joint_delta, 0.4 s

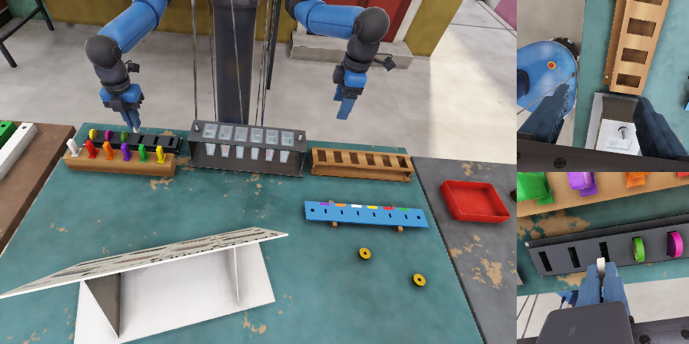R joints 10 -5 96 4 -92 -10, 402 -257 91, 0 6 -100, 0 -100 -6, 8. L joints 23 -5 115 0 -110 -115, 373 343 195, 0 0 -100, 100 -3 0, 72. Torso joints 845. Base. Camera 1032 87 692, -62 4 -78, -3 100 8

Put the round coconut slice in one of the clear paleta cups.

R431501621507378579498 B500500500
